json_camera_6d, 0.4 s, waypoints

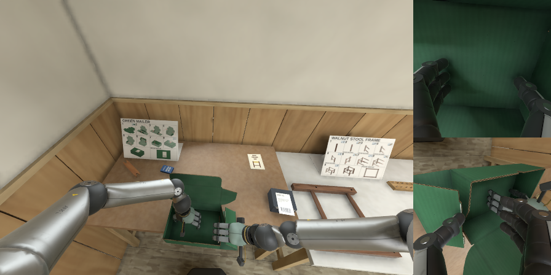R 69 427 658, -58 40 71, -81 -37 -45, 54, tips 0 -37 145, 23 36 147, 0 35 147, -23 36 147. L -103 450 782, 1 73 68, -99 -6 8, 100, tips 0 59 145, 23 -58 147, 0 -58 147, -23 -57 147. Base. Head 0 43. Camera 1662, 0 -73 -68
{"right": {"position": [0.069, 0.427, 0.658], "rotation": [-0.085, 0.841, -0.534, -0.812, -0.369, -0.452], "gripper": 0.054, "thumb": [0.000, -0.037, 0.145], "index": [0.023, 0.036, 0.147], "middle": [0.000, 0.035, 0.147], "ring": [-0.023, 0.036, 0.147]}, "left": {"position": [-0.103, 0.450, 0.782], "rotation": [-0.103, 0.678, -0.728, -0.995, -0.063, 0.082], "gripper": 0.100, "thumb": [0.000, 0.059, 0.145], "index": [0.023, -0.058, 0.147], "middle": [0.000, -0.058, 0.147], "ring": [-0.023, -0.057, 0.147]}, "base": [0.000, 0.000, 0.000], "head": [0.002, 0.749]}

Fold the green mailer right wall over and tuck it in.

{"right": {"position": [0.107, 0.410, 0.637], "rotation": [-0.088, 0.840, -0.536, -0.672, -0.447, -0.591], "gripper": 0.054, "thumb": [0.000, -0.036, 0.146], "index": [0.023, 0.036, 0.147], "middle": [0.000, 0.035, 0.147], "ring": [-0.023, 0.036, 0.147]}, "left": {"position": [-0.103, 0.458, 0.787], "rotation": [-0.103, 0.677, -0.729, -0.995, -0.070, 0.075], "gripper": 0.085, "thumb": [0.000, 0.054, 0.145], "index": [0.023, -0.056, 0.147], "middle": [0.000, -0.059, 0.147], "ring": [-0.023, -0.057, 0.147]}, "base": [0.000, 0.000, 0.000], "head": [0.002, 0.749]}
